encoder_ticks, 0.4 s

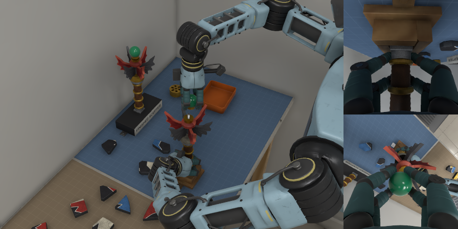R joints 96 23 -89 94 -85 93 125, 460 -42 339, 0 0 -100, -59 81 0, 11, tips 19 -14 131, 19 13 131, -19 12 131, -19 -12 130. L joints 53 23 -93 69 -53 33 6, 460 -52 68, 0 -80 -60, 100 0 -1, 24, tips 18 20 129, 19 -19 130, -19 -5 125, -19 5 125. Torso joints 787. Base. Camera 76 737 1107, 36 -63 -68, -87 -50 0
3139,2315,1041,3122,1086,3109,3468,11,19,-14,131,19,13,131,-19,12,131,-19,-12,130,2656,2315,985,2828,1442,2419,2113,24,18,20,129,19,-19,130,-19,-5,125,-19,5,125,787,0,0,2048

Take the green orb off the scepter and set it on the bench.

3167,2448,1069,3225,1121,3148,3512,9,18,-14,130,19,12,130,-19,11,131,-19,-12,130,2656,2316,983,2830,1440,2415,2115,35,18,28,129,19,-27,130,-19,-15,127,-19,15,127,786,0,0,2048
